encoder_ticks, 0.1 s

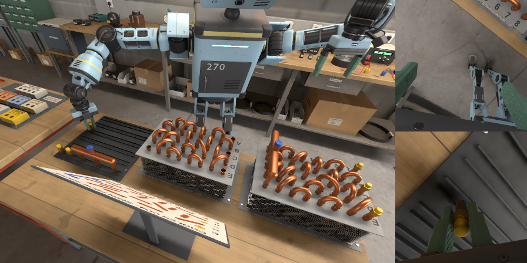R joints 74 94 -93 75 -76 56 -61, 271 -715 46, 1 0 -100, -62 79 0, 19. L joints 142 60 -95 104 114 -110 48, 410 331 440, 0 0 -100, 0 -100 0, 110. Torso joints 474. Base. Camera 1027 -200 705, -74 6 -67, 4 100 5
2892,3113,988,2896,1179,2680,1349,19,3663,2728,966,3235,3343,800,2594,110,474,0,0,2048

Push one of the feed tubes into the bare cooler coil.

2912,3147,1039,2967,1131,2742,1408,0,3663,2728,966,3234,3342,801,2593,110,474,0,0,2048
